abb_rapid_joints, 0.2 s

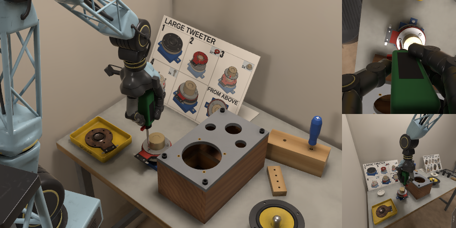R joints 24 5 12 133 -6 39 2, 492 -108 221, 5 -6 -100, 99 -16 6, 36, tips 0 -21 176, 30 22 179, 0 38 179, -30 17 179. Torso joints 476. Camera -487 -548 1125, 72 26 -65, 33 -94 -2
MoveAbsJ [23.6,5.0,11.8,132.9,-6.2,38.7,2.0], vmax, fine, tool0;
g_MoveTo 35.7;
Set_thumb [0.0,-21.1,176.4];
Set_index [30.3,22.1,179.3];
Set_middle [0.0,37.9,178.8];
Set_ring [-30.3,17.4,178.6];
Set_torso [475.8];

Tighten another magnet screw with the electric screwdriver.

MoveAbsJ [24.1,5.7,11.7,132.9,-4.9,38.4,0.4], vmax, fine, tool0;
g_MoveTo 20.5;
Set_thumb [0.0,-1.8,169.2];
Set_index [30.3,14.7,177.2];
Set_middle [0.0,13.6,172.8];
Set_ring [-30.3,17.4,179.0];
